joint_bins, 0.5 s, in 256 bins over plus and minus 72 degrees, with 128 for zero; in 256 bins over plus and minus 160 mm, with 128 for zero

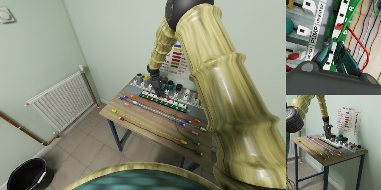R joints 126 -13 5 87 -16 -51 140, 783 -118 69, -15 -31 -94, -90 43 1, 15. Torso joints 681. Base. Camera 132 3 684, 72 2 -69, 3 -100 0

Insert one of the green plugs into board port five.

127 128 128 128 128 129 128 17 128 128 128 128
